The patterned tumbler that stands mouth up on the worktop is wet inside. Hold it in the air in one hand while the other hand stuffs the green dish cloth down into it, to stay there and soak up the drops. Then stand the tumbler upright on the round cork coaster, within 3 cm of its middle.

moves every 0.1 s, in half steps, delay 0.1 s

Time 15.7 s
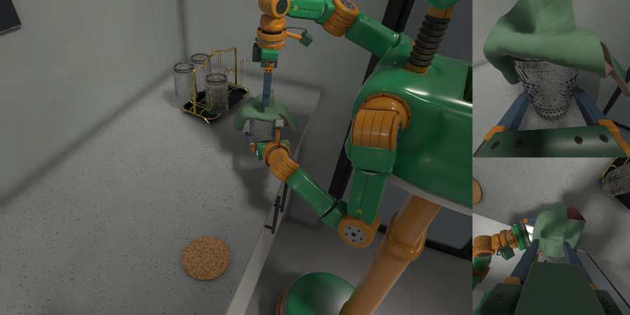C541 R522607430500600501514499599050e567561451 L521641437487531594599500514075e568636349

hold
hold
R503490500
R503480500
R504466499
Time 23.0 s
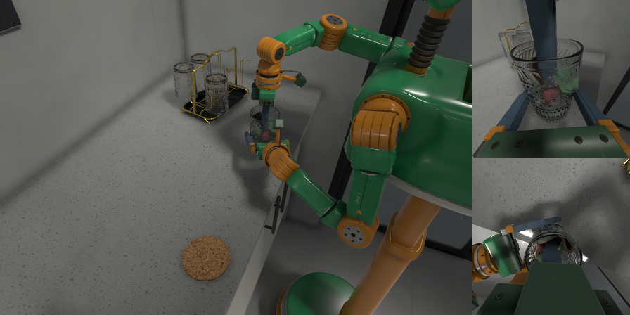C541 R522633430500600501515499599000e565573458 L521642437487531594599500514075e568636349

R503454500
R503434500
R503424500
R503426500
R503440500
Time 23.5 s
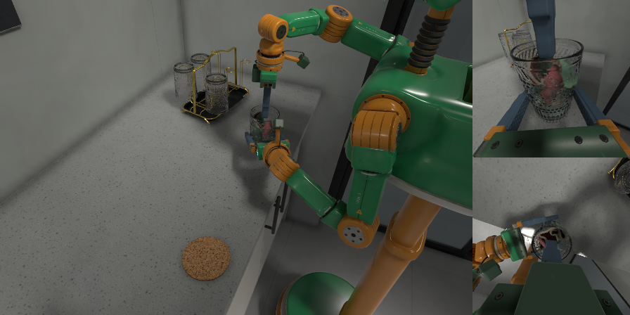C541 R522618430500600501515499599000e566567456 L521641437487531594599500514075e568636349

R504460499
R504478502
hold
hold
R504500499
L503498497
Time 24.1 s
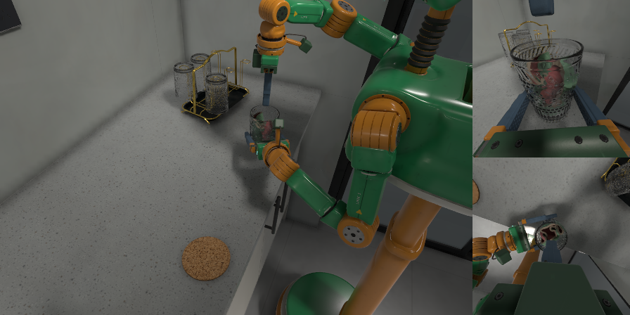C541 R522610430500600500514500599000e567562453 L521641437487531594599500514075e568636349

R510498502 L497498487500498500500
R516496507 L489500470500494500500
R524492511 L476502445501490502500
R534490516500500500540 L462502422498486501500
R542486523500500500540 L453504401498482501500
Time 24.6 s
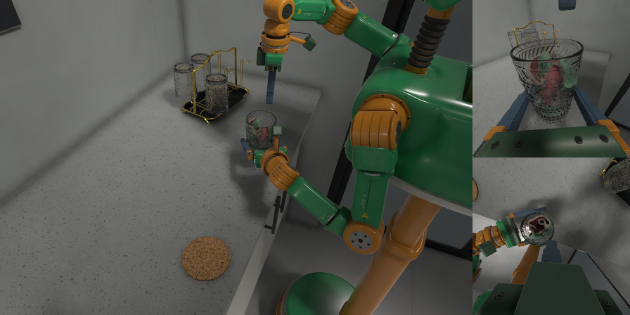C541 R525609432500600500514500599000e568562456 L517642428482530594598500519075e569635344

R547484526502500499540 L446506389498478501500
R545486523502500499540 L445506385498478501500
R538488521499500498537e523488528 L443506383498478501500
R528492516 L442506382498478501500
R519494510 L441506383498478501500
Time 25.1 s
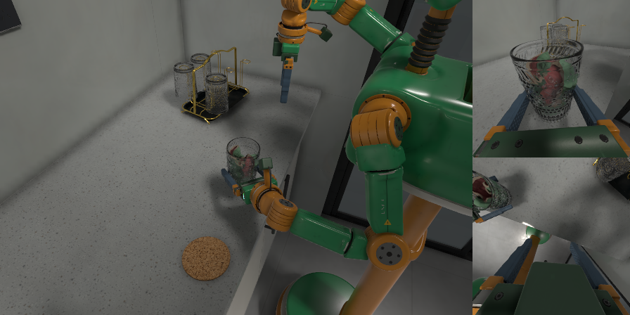C541 R535606437500600500514500599080e575559466 L502643398465530589593500536075e572628332

R509498505502500499500 L442506385497476500500
R507500502 L442506382499476498500
R506500501 L446508384500478500500
L450510391498480501500
L457516406497484500500
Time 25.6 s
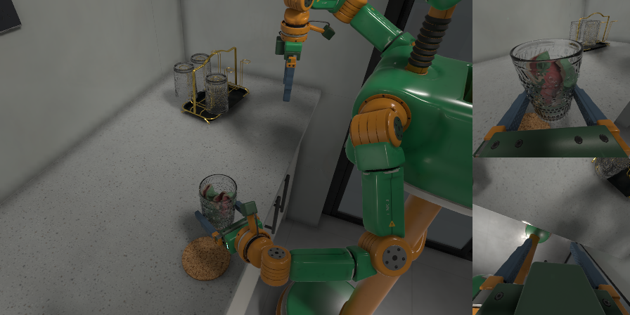C541 R537605438500600501514499599080e577558468 L486645367449530581585499553075e569625327

L465522425497488500500
L477526449
L487526469
L496520485
L501512494
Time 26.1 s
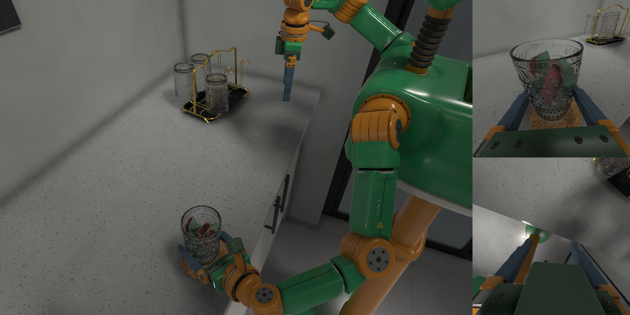C541 R537605438500600501514499599080e577558468 L479651352444531577581500559075e560623325

L504504499
hold
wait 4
R504498502
L506496501
R504500502
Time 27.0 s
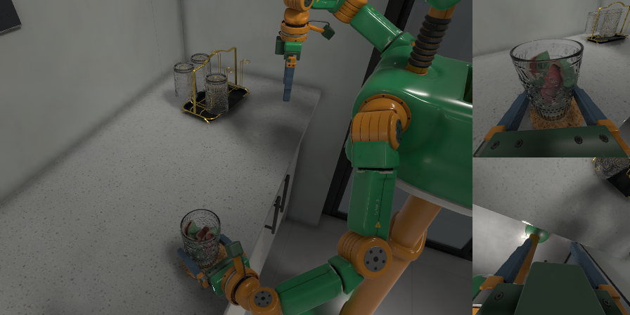C541 R537605438501600501514499599080e577558468 L479653351444531577581500559075e559624325

hold
hold
hold
L503500500
L503504500
L504506502
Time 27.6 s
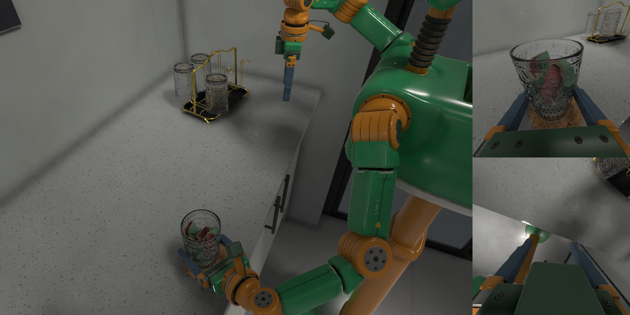C541 R537605438501600501514499599080e577558468 L479653351444531577581500559075e559624326

L504506502
L503506500
L504506499
L504496502
hold
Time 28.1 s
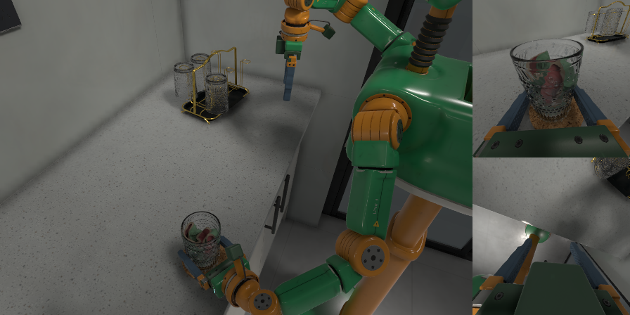C541 R537605438500600501514499599080e577558468 L479654352444531577581499559075e558624326

hold
hold
hold
L506496501
L504498499501500502510
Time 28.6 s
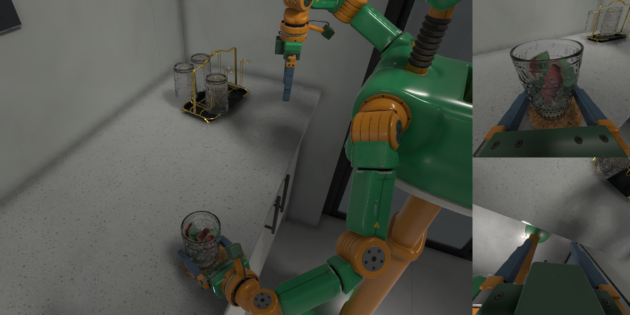C541 R537605438501600501514499599080e577558468 L479654352444531577581500559075e559624326

hold
L504500499
L506502495
L513504484
L524504470
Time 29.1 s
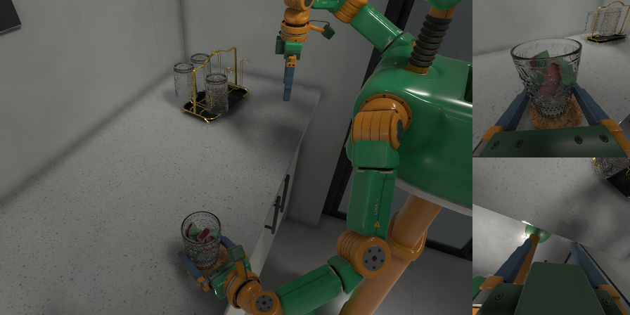C541 R537605438500600501514499599080e577558468 L479655351444530577581500559080e558624326

L537500457
L545490445
L546484442497500500500
L537482454
L526486468500500500500
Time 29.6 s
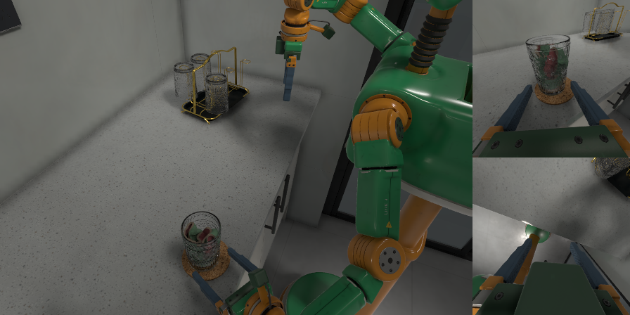C541 R537605438500600501514499599080e577558468 L489653337444531577581500559080e562621322

L514492486
hold
hold
hold
hold
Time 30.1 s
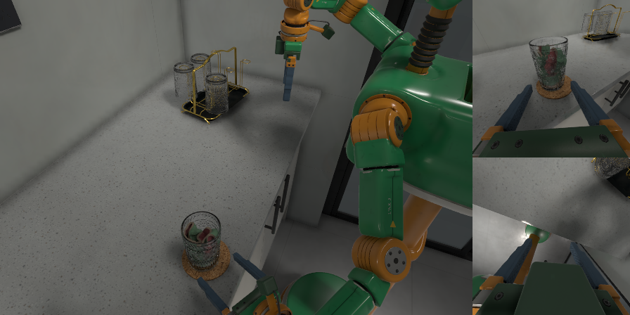C541 R537605438501600501514499599080e577558468 L491652334444531577581500559080e563619321

hold
hold
hold
hold
hold
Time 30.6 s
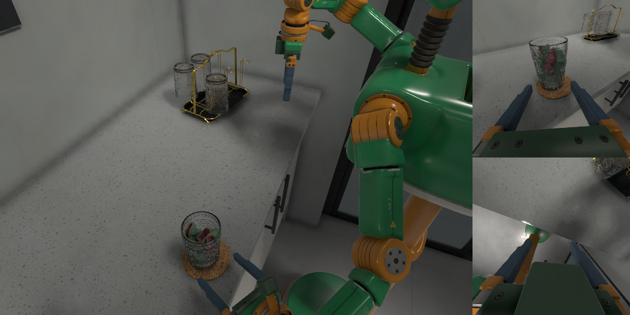C541 R537605438500600501514499599080e577558468 L491652334444531577581500559080e563619321

done
